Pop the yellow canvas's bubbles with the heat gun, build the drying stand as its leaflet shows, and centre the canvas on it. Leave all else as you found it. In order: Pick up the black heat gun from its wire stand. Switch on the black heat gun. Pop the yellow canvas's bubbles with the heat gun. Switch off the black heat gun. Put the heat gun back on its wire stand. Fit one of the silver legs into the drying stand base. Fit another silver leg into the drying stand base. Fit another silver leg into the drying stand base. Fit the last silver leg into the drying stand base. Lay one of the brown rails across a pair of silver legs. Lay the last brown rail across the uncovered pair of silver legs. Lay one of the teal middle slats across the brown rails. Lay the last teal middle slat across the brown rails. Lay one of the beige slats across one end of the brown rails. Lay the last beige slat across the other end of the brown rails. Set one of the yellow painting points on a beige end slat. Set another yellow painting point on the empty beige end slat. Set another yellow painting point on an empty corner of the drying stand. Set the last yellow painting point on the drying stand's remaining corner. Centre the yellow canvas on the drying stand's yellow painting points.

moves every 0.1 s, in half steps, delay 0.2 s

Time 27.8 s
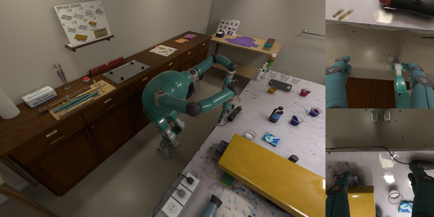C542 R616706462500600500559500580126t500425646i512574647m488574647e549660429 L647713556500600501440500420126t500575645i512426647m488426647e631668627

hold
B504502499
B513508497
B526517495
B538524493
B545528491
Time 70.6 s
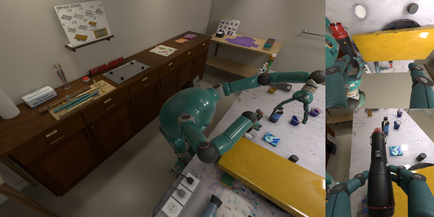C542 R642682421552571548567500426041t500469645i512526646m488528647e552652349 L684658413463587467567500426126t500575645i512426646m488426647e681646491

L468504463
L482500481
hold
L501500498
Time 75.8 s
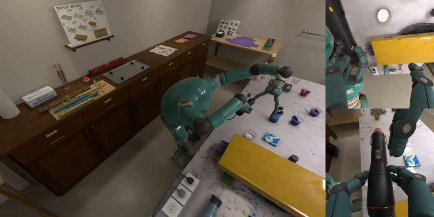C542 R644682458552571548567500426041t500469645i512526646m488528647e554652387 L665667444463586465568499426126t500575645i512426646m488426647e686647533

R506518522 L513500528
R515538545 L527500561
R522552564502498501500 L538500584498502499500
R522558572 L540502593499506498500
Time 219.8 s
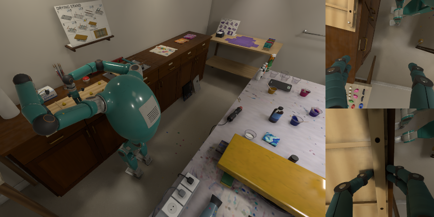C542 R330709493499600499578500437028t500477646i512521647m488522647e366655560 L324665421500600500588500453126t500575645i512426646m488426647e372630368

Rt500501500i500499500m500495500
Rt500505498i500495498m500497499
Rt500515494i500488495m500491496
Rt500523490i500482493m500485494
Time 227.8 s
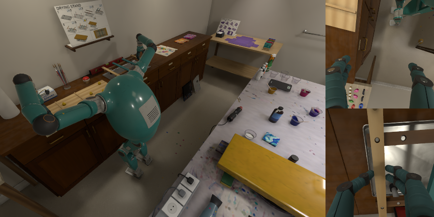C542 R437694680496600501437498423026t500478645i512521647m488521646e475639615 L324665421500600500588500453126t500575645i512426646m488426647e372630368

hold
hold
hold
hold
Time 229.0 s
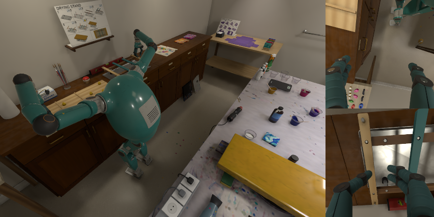C542 R429681670497600501437499423034t500474646i512525646m488525647e478637613 L324665421500600500588500453126t500575645i512426646m488426647e372630368

R437502417
R435500417
R435502417
R435502417
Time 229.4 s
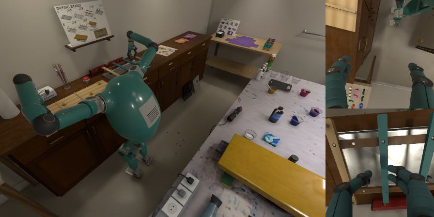C542 R415680652497600501437499423034t500474646i512525646m488525647e479637612 L324665421500600500588500453126t500575645i512426646m488426647e372630368

R435502417
R435500417
R435500417
R435500417
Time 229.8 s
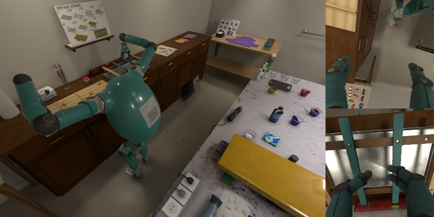C542 R399680631497600501437498423034t500474646i512525646m488525647e473638615 L324665421500600500588500453126t500575645i512426646m488426647e372630368

R435502419
R437502419
R437502417e426504514
R435500417
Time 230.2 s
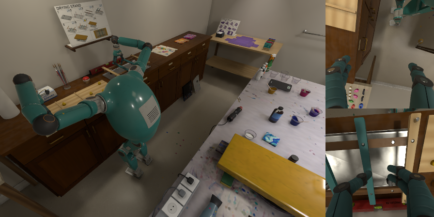C542 R386681615497600501437498423034t500474646i512525646m488525647e459641620 L324665421500600500588500453126t500575645i512426646m488426647e372630368

R433500416
R435502417
R435500417
R437500419
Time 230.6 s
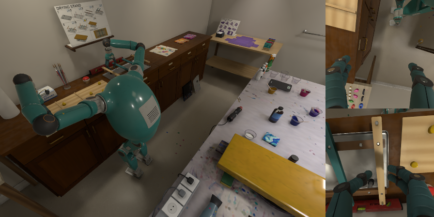C542 R370681594497600500437498423034t500474646i512525646m488525647e439642621 L324665421500600500588500453126t500575645i512426646m488426647e372630368

R435500419
R435502417499500502500e406494471
R435502417
R435500417
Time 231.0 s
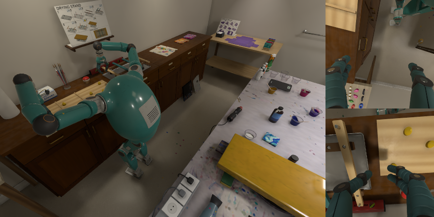C542 R356681576497600500437498423034t500474646i512525646m488525647e417642617 L324665421500600500588500453126t500575645i512426646m488426647e372630368

R435500417
R437500417
R437502417e423492438
R435502417e429492434
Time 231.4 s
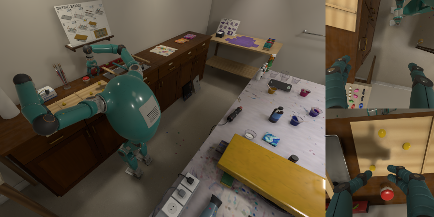C542 R344681559497600500437498423034t500474646i512525646m488525647e398642605 L324665421500600500588500453126t500575645i512426646m488426647e372630368

R435500417e432496428
R435500417e439494424
R435500417
R435500417
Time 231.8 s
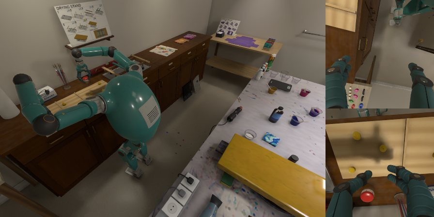C542 R328681539497600500437498423034t500474646i512525646m488525647e382640589 L324665421500600500588500453126t500575645i512426646m488426647e372630368

R435502417
R435500417
R441500425
R452500438
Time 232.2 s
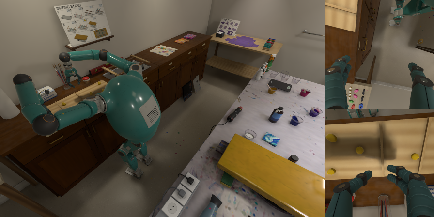C542 R315681522497600500437499423034t500474646i512525646m488525647e371640567 L324665421500600500588500453126t500575645i512426646m488426647e372630368

R469500459
R486500484
hold
hold
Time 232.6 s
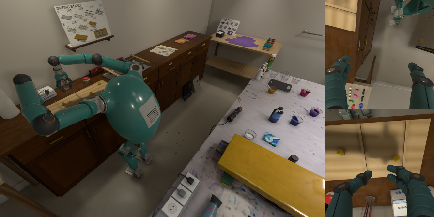C542 R306681510497600500437498423034t500474646i512525646m488525647e368640553 L324665421500600500588500453126t500575645i512426646m488426647e372630368

hold
B500502500
B501508500
B503516499
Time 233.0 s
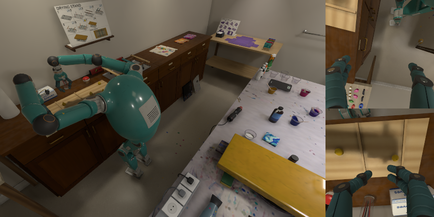C542 R306681511496600500437498423034t500474646i512525646m488525647e368640553 L324665421500600500588500453126t500575645i512426646m488426647e372630368

B504524499
B504528499
B504528499
B504525499
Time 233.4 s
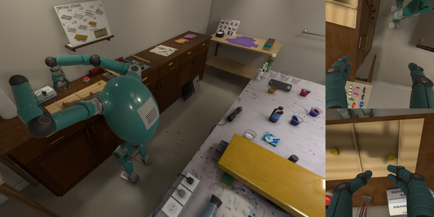C542 R300681503496600500437498423034t500474646i512525646m488525647e362640546 L318665413500600500588500453126t500575645i512426646m488426647e366630360

B503519499
B502511499
hold
hold
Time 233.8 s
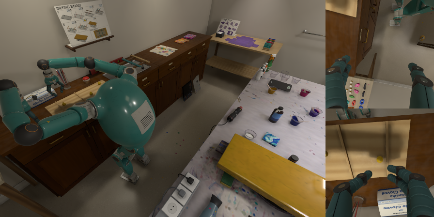C542 R295682497497600500436498423034t500474646i512525646m488525647e357640539 L313666406500600500588500452126t500575645i512426646m488426647e360630353

hold
hold
hold
hold
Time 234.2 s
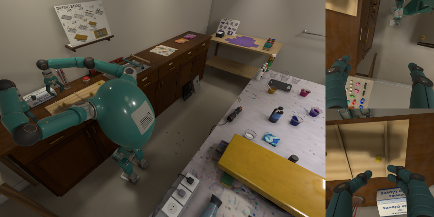C542 R295681497496600500436498423034t500474646i512525646m488525647e357640539 L313665407500600500588500452126t500575645i512426646m488426647e360630354

hold
R500504500500484500500t500498500i500502500m500502500
R500510500500468500500
R500514500501464498500t500498500
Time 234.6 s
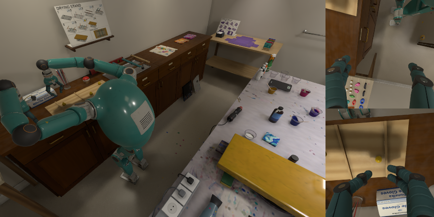C542 R295681497496600500437498422034t500474646i512525646m488525647e357640539 L313665407500600500588500452126t500575645i512426646m488426647e360630354

R500512500501464498500
R500512500500462500500
R500512500500462500500
R498512501500464500500
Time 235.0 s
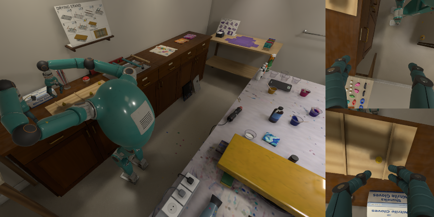C542 R295685497497600500465499406038t500472646i512527647m488527647e357642540 L313665407500600500588500452126t500575645i512426646m488426647e360630353

R498512499500464500500
R500512500502464499500
R500512500502464499500
R500514500500464500500
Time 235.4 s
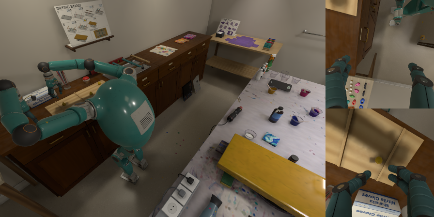C542 R295687497497600499489499401038t500472646i512527647m488527647e356644540 L313665407500600500588500452126t500575645i512426646m488426647e360630353

R500512500500464500500e501502504
R500512500500464500500
R500512500500464500500
R500514500501464498500
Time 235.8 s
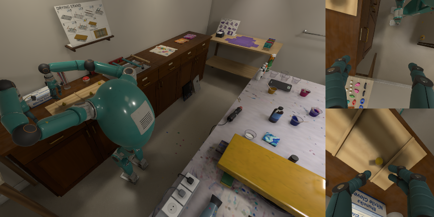C542 R295690497498600499520500402038t500472646i512527647m488527647e356645540 L313665407500600500588500452126t500575645i512426646m488426647e360630353

R498512499501464498500
R498512499500462500500
R500512500500462500500
R500512500500464500500
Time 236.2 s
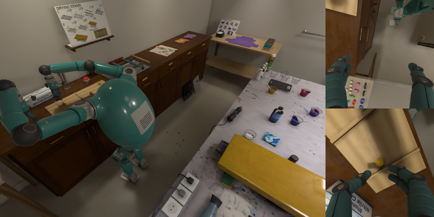C542 R295693497499600499547500412038t500472646i512527647m488527647e356648540 L313665407500600500588500452126t500575645i512426646m488426647e360630353

R501512498500464500500
R501512498502464501500
R500512500502464499500
R499512502501464498500e499500498
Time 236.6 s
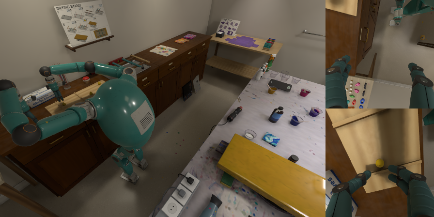C542 R295695497499600499567500426038t500472646i512527647m488527647e355650540 L313665407500600500588500452126t500575645i512426646m488426647e360630353

R499512502500464500500
R500510500500464500500
R500510500500466500500
R500508500500480500500
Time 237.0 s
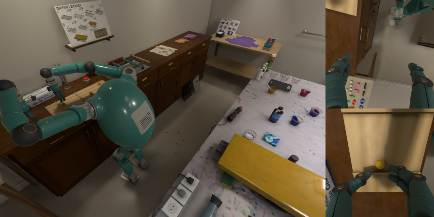C542 R295698497500600500585500447038t500472646i512527647m488527647e355650540 L313665407500600500588500452126t500575645i512426646m488426647e360630354

R500504500500494500500
hold
hold
hold
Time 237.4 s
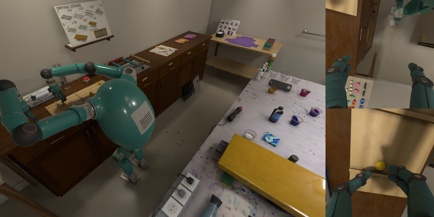C542 R295699497500600500591500459038t500472646i512527647m488527647e355651540 L313665407500600500588500452126t500575645i512426646m488426647e360630353

R499524502
R501548504
R501552504
R499540502
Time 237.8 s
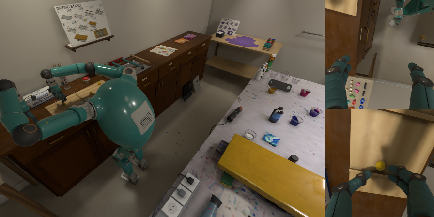C542 R295703497500600500591500458038t500472646i512527647m488527647e355654541 L313665407500600500588500452126t500575645i512426646m488426647e360630353

R500522500
hold
hold
hold
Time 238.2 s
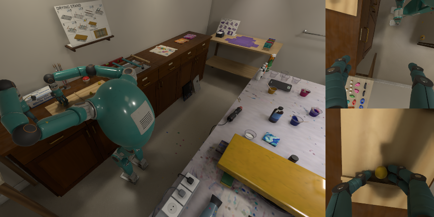C542 R295709498500600500591500458038t500472646i512526646m488526646e355657542 L313665407500600500588500452126t500575645i512426646m488426647e360630353

Rt500508500i500492500m500492500
Rt500505499i500497500m500497500
Rt500516495i500489497m500488497
Rt500525490i500481494m500481494
Rt500525489i500480493m500479493
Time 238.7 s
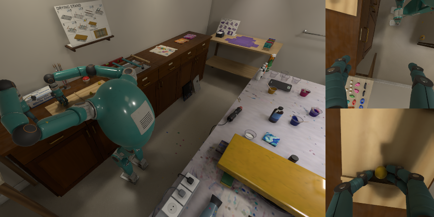C542 R295709497500600500591500458026t500479644i512521646m488522646e355657542 L313665407500600500588500452126t500575645i512426646m488426647e360630354

Ri500481494
Ri500481493m500481493
hold
Rt500521490m500482493
hold
